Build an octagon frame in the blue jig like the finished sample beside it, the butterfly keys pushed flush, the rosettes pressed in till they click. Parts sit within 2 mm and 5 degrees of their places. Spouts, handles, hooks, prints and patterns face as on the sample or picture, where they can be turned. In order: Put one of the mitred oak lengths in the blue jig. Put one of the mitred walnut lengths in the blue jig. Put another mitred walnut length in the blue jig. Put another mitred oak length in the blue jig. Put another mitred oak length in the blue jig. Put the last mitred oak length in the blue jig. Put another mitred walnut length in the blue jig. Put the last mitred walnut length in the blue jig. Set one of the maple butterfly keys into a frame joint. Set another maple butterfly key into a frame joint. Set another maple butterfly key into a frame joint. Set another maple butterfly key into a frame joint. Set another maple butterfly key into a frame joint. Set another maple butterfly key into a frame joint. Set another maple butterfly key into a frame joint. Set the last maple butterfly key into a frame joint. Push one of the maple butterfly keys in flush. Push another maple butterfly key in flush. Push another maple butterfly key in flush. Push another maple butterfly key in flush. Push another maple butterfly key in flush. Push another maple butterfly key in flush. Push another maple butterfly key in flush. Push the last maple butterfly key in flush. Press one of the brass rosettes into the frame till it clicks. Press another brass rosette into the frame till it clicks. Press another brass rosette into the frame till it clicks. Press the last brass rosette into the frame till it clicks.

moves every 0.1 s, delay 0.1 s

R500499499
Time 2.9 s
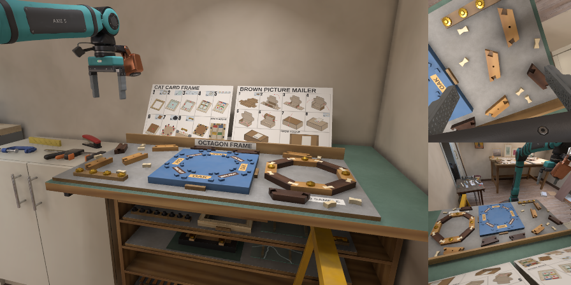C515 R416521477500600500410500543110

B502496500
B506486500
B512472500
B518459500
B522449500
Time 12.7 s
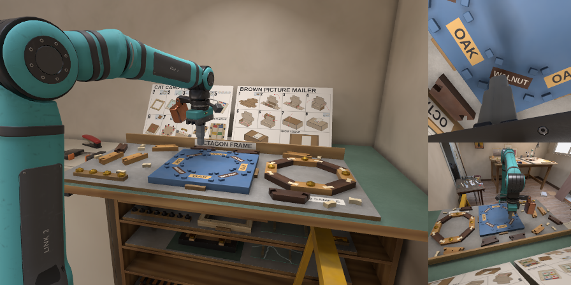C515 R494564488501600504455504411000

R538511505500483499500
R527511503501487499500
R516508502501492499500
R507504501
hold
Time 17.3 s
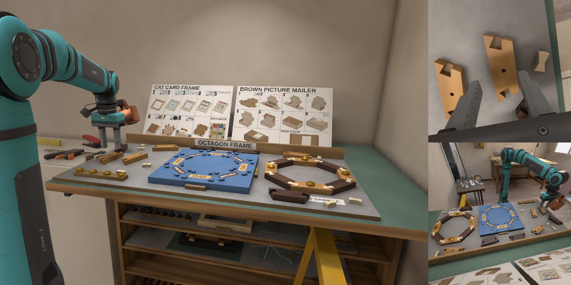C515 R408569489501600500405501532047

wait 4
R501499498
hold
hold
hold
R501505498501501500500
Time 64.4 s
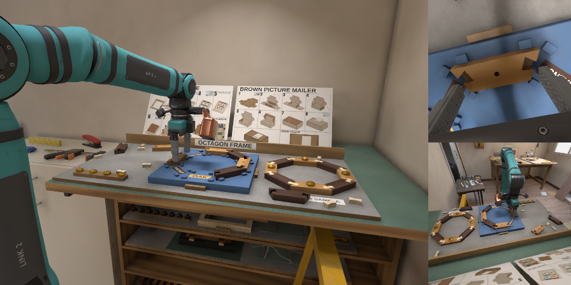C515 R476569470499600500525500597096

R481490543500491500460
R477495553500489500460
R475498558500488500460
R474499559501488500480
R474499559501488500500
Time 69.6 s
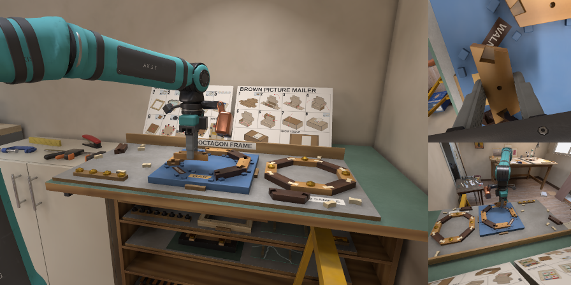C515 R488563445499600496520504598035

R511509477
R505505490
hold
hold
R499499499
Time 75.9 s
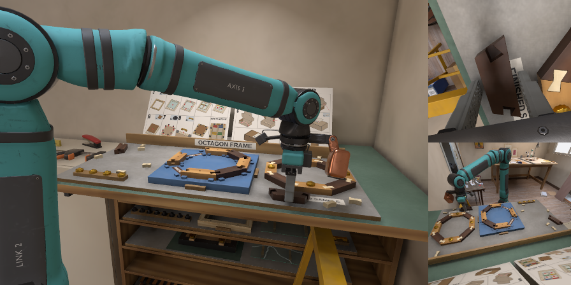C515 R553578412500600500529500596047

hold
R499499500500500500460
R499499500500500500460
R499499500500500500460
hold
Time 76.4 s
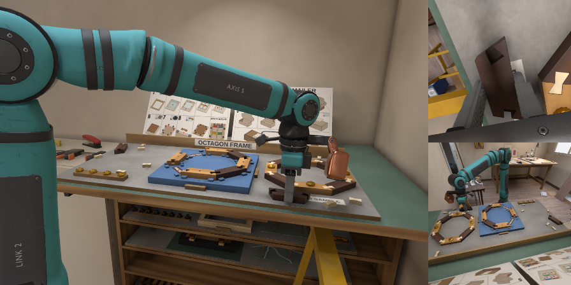C515 R553578412500600500529500596035

R499498499
R499495499
R499490499
R499480500
R497471501500499500500
R493465507500498500500
R486465514500495500500
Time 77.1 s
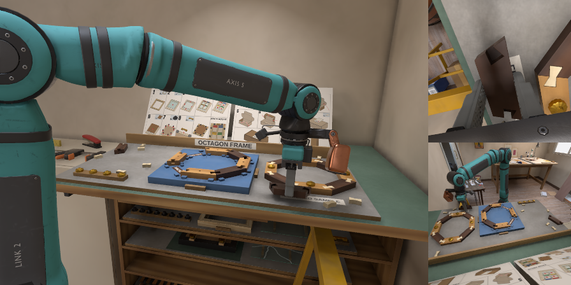C515 R553573412500600500529500596035

R476472527500492500500
R468480536501489500500
R461489544501487500500
R459495547502485500500
R457499548502485500500
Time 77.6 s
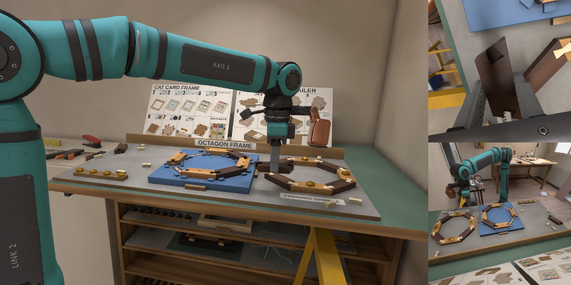C515 R542562424500600500517500599035

R458499548502485500500
R457499548502485500500
R458499549502485500500
R457499549501485501500
R458499548501485501500
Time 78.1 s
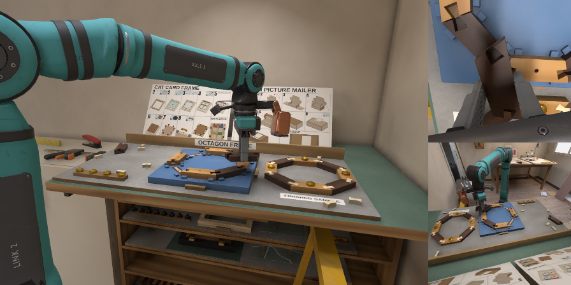C515 R524562445500600502493498600035

R458499548501485501500
R458499548502485500500
R458499548502485500500
R458500548502485501500
R458502548502485501500
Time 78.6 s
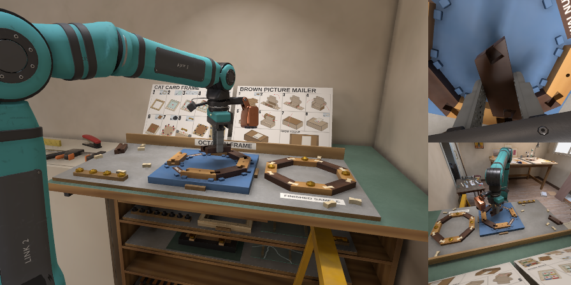C515 R505562466500600503470497595035

R459505547502486501500
R463509542501487501500
R470512534501490501500
R481511522501493501500
R490507511
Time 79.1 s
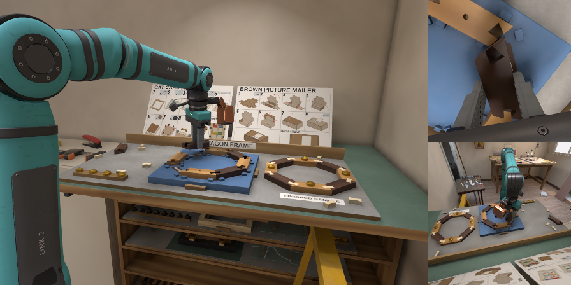C515 R488565486498600504451496587035

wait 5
R500499499
hold
hold
R500502499
R500505498
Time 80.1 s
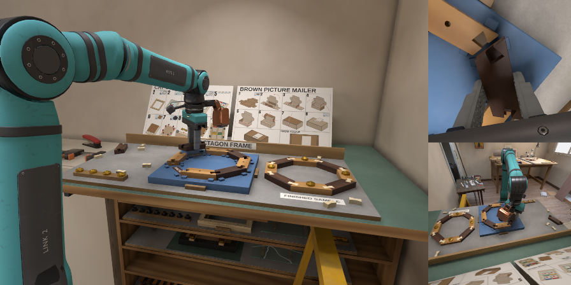C515 R485567489497600505449495586035

R500508498
R500508497
R501507497
R502505496
R502503496
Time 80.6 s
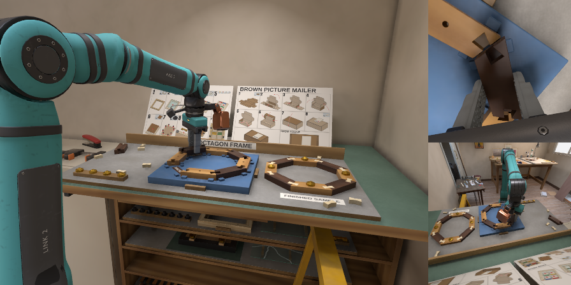C515 R486570488497600505449495586035

R501502496
R500502498499500499500
R500502498497500498500
R500504499496500497500
R500504499496500498500
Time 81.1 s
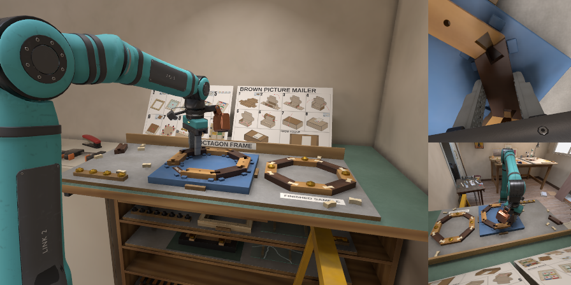C515 R486572487498600504449496586035

hold
hold
hold
R500501499500500500510
R500501499500500500509
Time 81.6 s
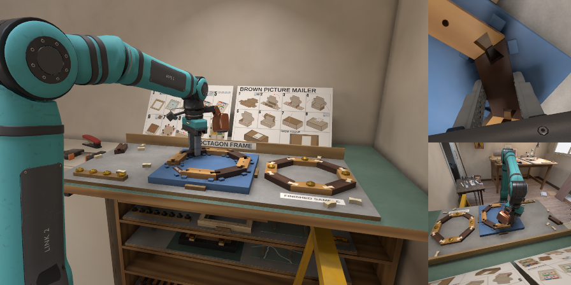C515 R486573487500600500449500586035

hold
R499499499
R499497499
R499494499
R498487500500499500500
R496479501500498500500
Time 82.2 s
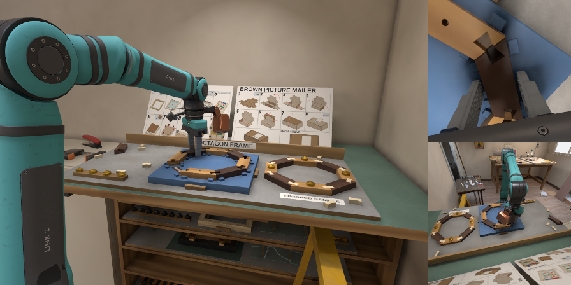C515 R486573487500600500449500586044

R488477504500495500503
R477480509500491500500
R464488514500486500500
R456494518500481500500
R451498520500479500500
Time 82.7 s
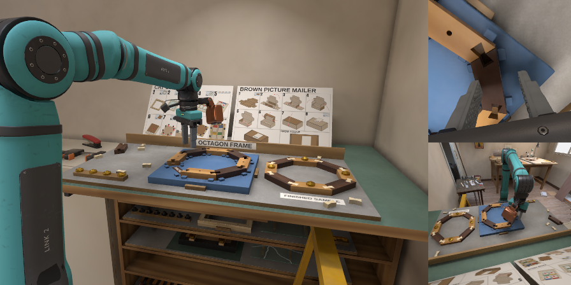C515 R479565490500600500440500580047

R449499520500478500500
R448499521500479501500
R448499520500478501500
R449499521500478501500
R449499520501478501500
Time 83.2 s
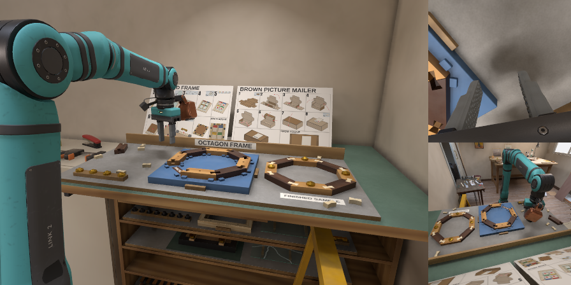C515 R457565499501600500418501557047

R449499521501479501500
R449499521501479501500
R449499521500479500500
R449499520500478500500
R449501520500478501500
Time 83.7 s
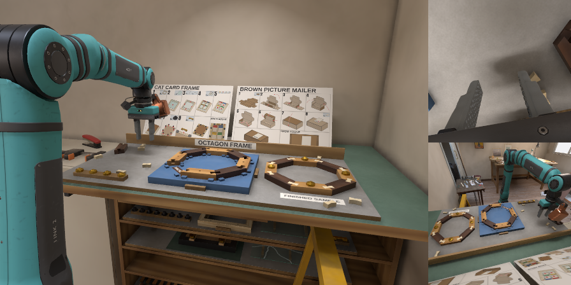C515 R434565508500600500403500526047

R450504520500478501500
R454508519500481501500
R460512516500483501500
R471512511500488501500
R484509506501493501500
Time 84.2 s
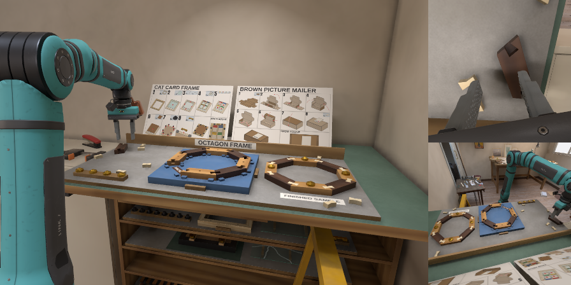C515 R412568517500600500400500495047

R493504502501497500500
hold
hold
R501499499
hold
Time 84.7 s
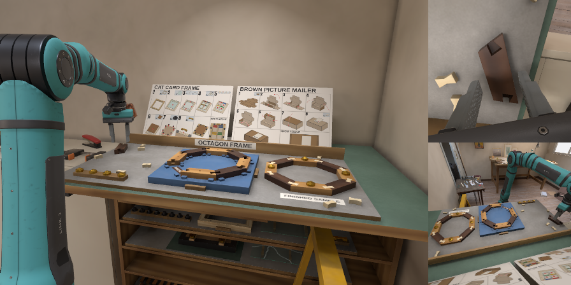C515 R408570519500600500401500488047

hold
hold
hold
R501498498
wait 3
R500501499
R500504499500499501500
R500509499
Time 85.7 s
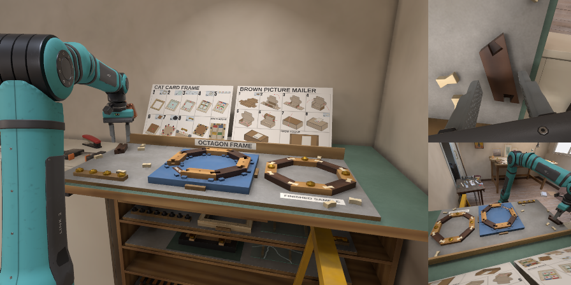C515 R408570519500600500401500488047

R501512499
R501514499500499500500
R501513499
R500510498
R500507498
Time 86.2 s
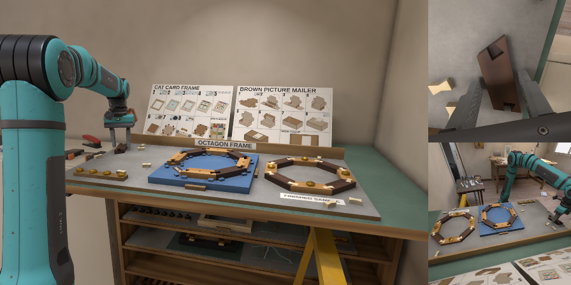C515 R408576519500600500401500486047

hold
hold
hold
R500499499500500500460
R500499499500500500460
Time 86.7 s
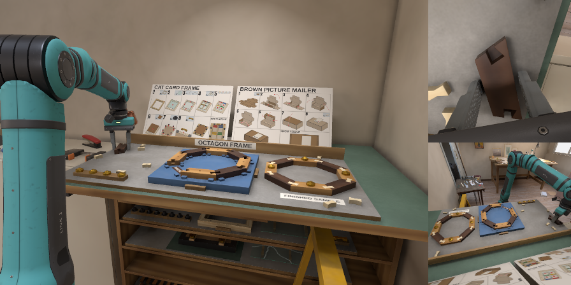C515 R408578519500600500401500486047

R500499499500500500460
R501499499500500500490
R501497499500500500490
R501494498500500500490
R504486495
R510476488500498500500
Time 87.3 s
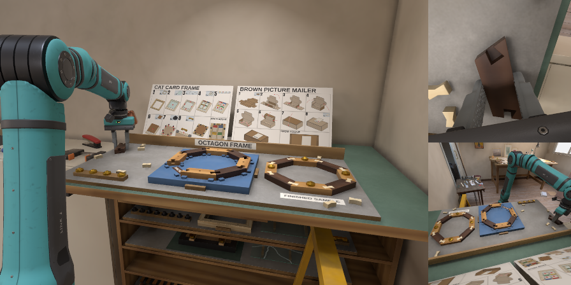C515 R408577519500600500401500486035

R519468478500497500500
R528464468500495501500
R536468460500494501500
R540474456500493501500
R541484455500493500500
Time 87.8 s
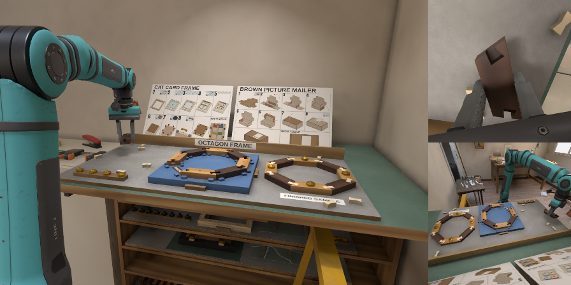C515 R419565507498600500402499480035

R541491455500493500500
R541496455500493500500
R542498454499493501500
R541499454499493501500
R541499455499493501500
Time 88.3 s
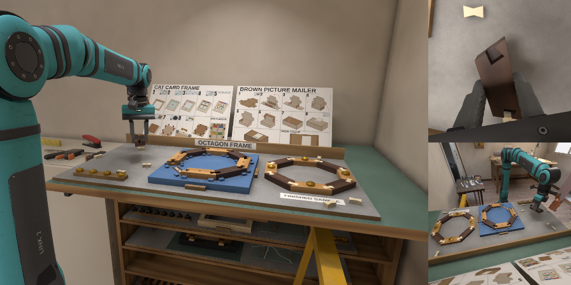C515 R438562488497600500405497469035

R541499455500493500500
R541499454500493500500
R541498454500493500500
R541498454499493500500
R541501455499493500500
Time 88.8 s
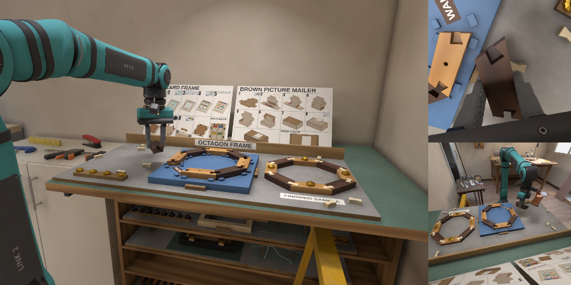C515 R456562468496600499409496459035

R541503455499493500500
R537507459499493500500
R532510464499494500500
R523511474499496500500
R514509485
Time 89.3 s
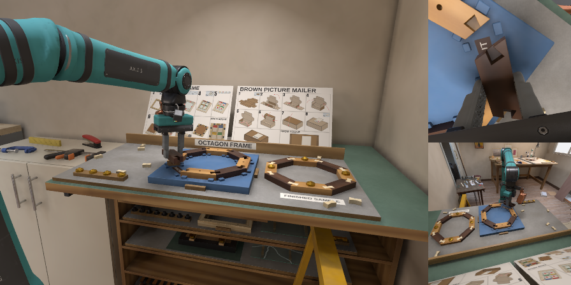C515 R473565451495600498414495450035

R506504493500499500500
hold
hold
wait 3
R499499500
R498500500
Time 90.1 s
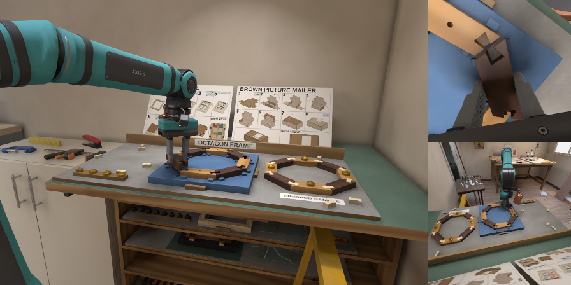C515 R476567448495600498414495449035

hold
hold
hold
R500502499
R500505499
R501507499
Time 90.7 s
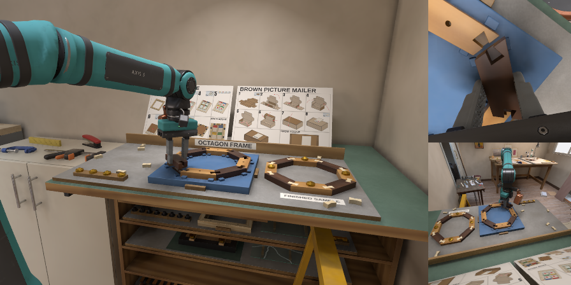C515 R475567448495600498414495449035

R501508499
R502507500
R502506501
R502503501
R502502501
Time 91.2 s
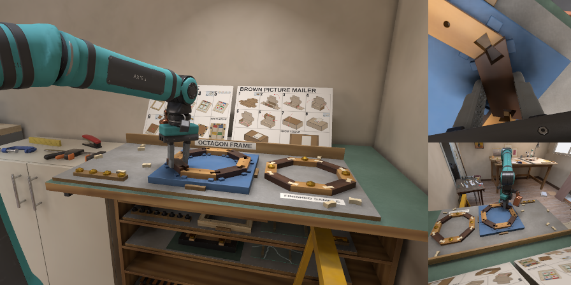C515 R476571449495600498414495449035

R501502500501500498500
R501503500502500497500
R500503499502500496500
R499503499502500497500
hold
